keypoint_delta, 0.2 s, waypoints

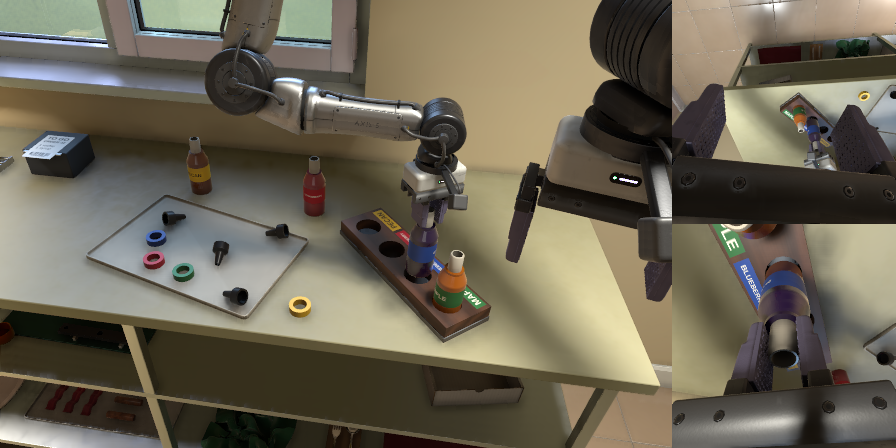R 177 534 740, 0 100 -1, -93 0 -38, 24. L 206 260 310, 0 100 0, -92 0 40, 94. Base. Camera 718, 1 60 80, 100 -2 0

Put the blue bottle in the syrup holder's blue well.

R501509500495500498506500503 L500500500 B500500500
